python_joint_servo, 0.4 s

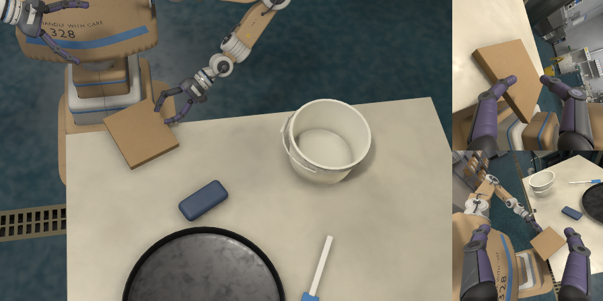R joints 120 28 -51 113 -64 28 -128, 280 19 463, 2 84 -55, 92 -22 -31, 126, tips 0 -74 146, 0 74 147. L joints 58 86 -106 133 9 9 -160, 303 203 79, 44 -82 -37, -24 -50 83, 40, tips 0 30 145, 0 -27 150. Torso joints 349. Camera 1212 210 1529, -46 10 -88, 14 99 4
right.servo_j([2.098, 0.486, -0.895, 1.965, -1.110, 0.489, -2.234])
right.gripper.move(0.126)
right.move_thumb(0.000, -0.074, 0.146)
right.move_index(0.000, 0.074, 0.147)
left.servo_j([1.005, 1.508, -1.858, 2.321, 0.156, 0.159, -2.799])
left.gripper.move(0.040)
left.move_thumb(0.000, 0.030, 0.145)
left.move_index(0.000, -0.027, 0.150)
torso.move(0.349)

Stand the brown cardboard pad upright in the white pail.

left.servo_j([0.704, 1.488, -2.069, 2.250, 0.619, 0.399, -2.803])
left.gripper.move(0.043)
left.move_thumb(0.000, 0.026, 0.146)
left.move_index(0.000, -0.026, 0.146)
